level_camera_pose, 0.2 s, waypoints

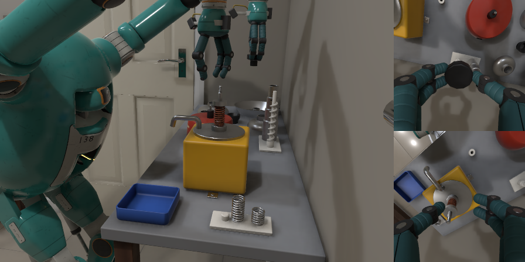R 39 97 778, 0 100 -1, 67 0 74, 43, tips 0 -31 146, 12 30 146, -12 30 146. L 175 65 963, 0 100 0, -1 0 100, 34, tips 0 26 145, 12 -25 146, -12 -25 146. Camera 368, 0 31 95, 100 -1 0
R510524445500600499567500574043t500500500i500500500m500500500 L544516491500600500499500600034t500500500i500500500m500500500

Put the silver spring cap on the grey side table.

R513523435500600499566501575043 L544516491500600500499500600019t500477491i500518495m500518495
